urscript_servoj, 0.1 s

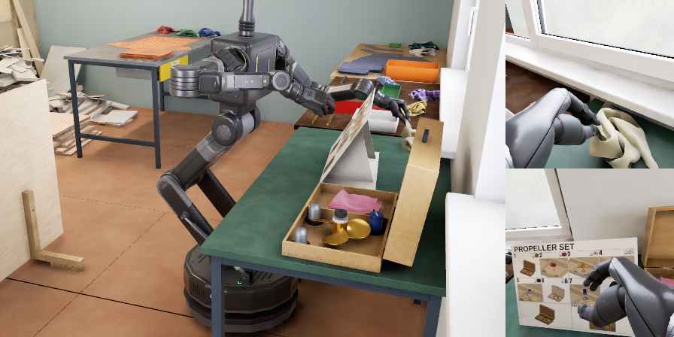R joints 142 87 -141 135 79 -28 68, 392 -196 1041, 6 71 -70, 100 -1 8, 30, tips 15 25 124, 23 70 126, 6 69 125, -10 40 66, -22 39 60. L joints 28 39 -24 102 5 -63 98, 606 314 898, 61 -32 -72, -58 -80 -14, 0, tips 15 -42 125, 24 -50 126, 8 -50 126, -10 -43 56, -22 -42 51. Torso joints 283. Base. Camera 944 -2052 1556, -37 86 -36, 91 41 2
servoj([2.4816, 1.5225, -2.4645, 2.3558, 1.3863, -0.4964, 1.1843]) # right
rq_move(177) # right
set_thumb([0.015, 0.025, 0.124]) # right
set_index([0.023, 0.070, 0.126]) # right
set_middle([0.006, 0.069, 0.125]) # right
set_ring([-0.010, 0.040, 0.066]) # right
set_little([-0.022, 0.039, 0.060]) # right
servoj([0.4940, 0.6800, -0.4223, 1.7807, 0.0868, -1.0975, 1.7143]) # left
rq_move(255) # left
set_thumb([0.015, -0.042, 0.125]) # left
set_index([0.024, -0.050, 0.126]) # left
set_middle([0.008, -0.050, 0.126]) # left
set_ring([-0.010, -0.043, 0.056]) # left
set_little([-0.022, -0.042, 0.051]) # left
set_torso([0.283])
set_base([0.000, 0.000, 0.0000])

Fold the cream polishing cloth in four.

servoj([2.4810, 1.5223, -2.4650, 2.3561, 1.3840, -0.4957, 1.1859]) # right
set_little([-0.021, 0.039, 0.060]) # right
servoj([0.5268, 0.7661, -0.4100, 1.8419, 0.2516, -1.1184, 1.6168]) # left
set_thumb([0.017, -0.063, 0.117]) # left
set_index([0.021, -0.039, 0.121]) # left
set_middle([0.005, -0.040, 0.120]) # left
set_little([-0.021, -0.041, 0.051]) # left
set_base([0.000, 0.000, 0.0001])
